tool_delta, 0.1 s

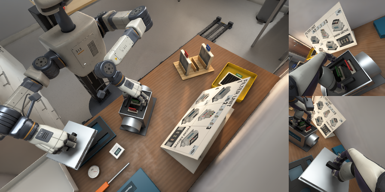R -344 569 146, 0 100 1, 95 0 -30, 10, tips 16 34 124, 24 58 126, 6 58 125, -10 43 56, -22 42 51. L -107 656 362, 0 100 0, -96 0 29, 86, tips 15 3 125, 24 -98 126, 6 -98 125, -10 -42 56, -22 -41 51. Base. Camera 809, -8 86 51, 100 9 0

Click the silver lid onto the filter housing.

R502501499500500500490t500511497i499495498m500495498r499499500l501499501 L499500500500500500487t499500500i500501500m500501500r500501500l501501501 B500500500
